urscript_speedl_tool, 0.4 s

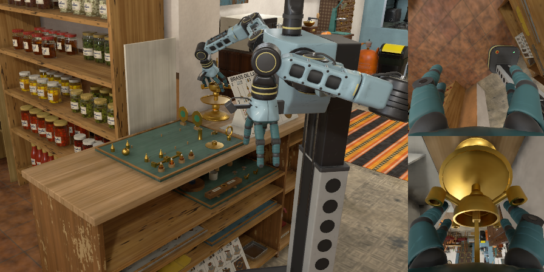R 69 578 2152, 32 86 39, -77 -1 64, 94, tips 19 -55 131, 19 55 131, -19 55 131, -19 -55 131. L 143 416 955, 0 100 0, -16 0 99, 112, tips 19 66 131, 19 -66 131, -19 -66 131, -19 66 131. Base. Camera 751, 1 37 93, 100 -1 0

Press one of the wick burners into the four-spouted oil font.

speedl(in_tool([0.004, 0.001, -0.114, 0.00, 0.00, 0.00]), a=5) # right
rq_move(40) # right
set_thumb([0.000, 0.000, 0.000]) # right
set_index([0.000, 0.000, 0.000]) # right
set_middle([0.000, 0.000, 0.000]) # right
set_ring([0.000, 0.000, 0.000]) # right
speedl(in_tool([0.000, 0.000, 0.000, 0.00, 0.00, 0.00]), a=5) # left
rq_move(0) # left
set_thumb([0.000, 0.000, 0.000]) # left
set_index([0.000, 0.000, 0.000]) # left
set_middle([0.000, 0.000, 0.000]) # left
set_ring([0.000, 0.000, 0.000]) # left
set_base([0.000, 0.000, 0.000])
